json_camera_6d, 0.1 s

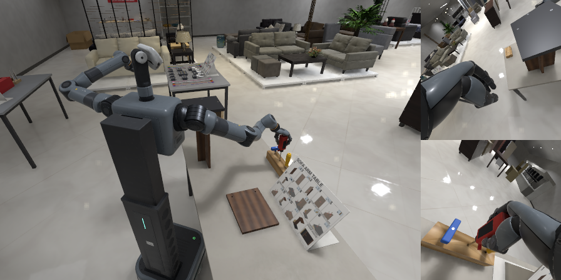R 496 16 1492, 11 85 52, 99 -14 1, 38, tips 17 21 123, 26 72 124, 6 78 125, -14 68 121. L -457 -377 1470, 2 84 55, -81 33 -48, 11, tips 17 -33 124, 25 -60 125, 6 -60 125, -14 -60 121. Base. Camera 1799, -1 -83 -56
{"right": {"position": [0.496, 0.016, 1.492], "rotation": [-0.080, -0.517, 0.852, 0.991, -0.135, 0.011], "gripper": 0.038, "thumb": [0.017, 0.021, 0.123], "index": [0.026, 0.072, 0.124], "middle": [0.006, 0.078, 0.125], "ring": [-0.014, 0.068, 0.121]}, "left": {"position": [-0.457, -0.377, 1.470], "rotation": [0.586, 0.437, -0.683, -0.810, 0.334, -0.482], "gripper": 0.011, "thumb": [0.017, -0.033, 0.124], "index": [0.025, -0.060, 0.125], "middle": [0.006, -0.060, 0.125], "ring": [-0.014, -0.060, 0.121]}, "base": [0.000, 0.000, 0.000]}

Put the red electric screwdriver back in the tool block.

{"right": {"position": [0.497, 0.015, 1.492], "rotation": [-0.080, -0.517, 0.852, 0.991, -0.136, 0.011], "gripper": 0.023, "thumb": [0.023, 0.068, 0.101], "index": [0.025, 0.049, 0.117], "middle": [0.005, 0.053, 0.116], "ring": [-0.015, 0.068, 0.121]}, "left": {"position": [-0.458, -0.377, 1.470], "rotation": [0.586, 0.437, -0.683, -0.810, 0.334, -0.481], "gripper": 0.011, "thumb": [0.017, -0.033, 0.124], "index": [0.024, -0.060, 0.125], "middle": [0.006, -0.060, 0.125], "ring": [-0.014, -0.061, 0.121]}, "base": [0.000, 0.000, 0.000]}
